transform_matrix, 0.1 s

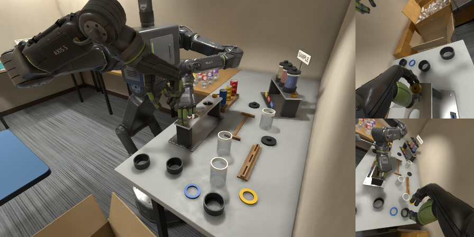R 403 -371 363, 0 0 -100, 46 89 0, 18, tips 15 30 124, 24 63 125, 6 63 125, -10 40 66, -21 39 60. L 292 -133 148, 0 1 -100, -53 85 1, 21, tips 15 -28 124, 24 -65 125, 6 -65 125, -10 -43 56, -22 -41 51. Base. Camera 683 -686 573, -52 68 -53, 81 58 -6
right matrix: -0.888 0.460 -0.005 0.403 0.460 0.888 -0.003 -0.371 0.003 -0.005 -1.000 0.363; gripper: 0.018; thumb: 0.015 0.030 0.124; index: 0.024 0.063 0.125; middle: 0.006 0.063 0.125; ring: -0.010 0.040 0.066; little: -0.021 0.039 0.060
left matrix: -0.851 -0.525 0.004 0.292 -0.525 0.851 0.010 -0.133 -0.008 0.006 -1.000 0.148; gripper: 0.021; thumb: 0.015 -0.028 0.124; index: 0.024 -0.065 0.125; middle: 0.006 -0.065 0.125; ring: -0.010 -0.043 0.056; little: -0.022 -0.041 0.051
base: 0.000 0.000 0.000

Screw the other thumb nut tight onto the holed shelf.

right matrix: -0.888 0.460 -0.006 0.403 0.460 0.888 -0.002 -0.371 0.004 -0.005 -1.000 0.363
left matrix: -0.990 -0.142 0.006 0.293 -0.142 0.990 0.008 -0.133 -0.007 0.007 -1.000 0.149; gripper: 0.007; thumb: 0.016 -0.048 0.118; index: 0.022 -0.056 0.122; middle: 0.006 -0.056 0.121; little: -0.021 -0.041 0.051
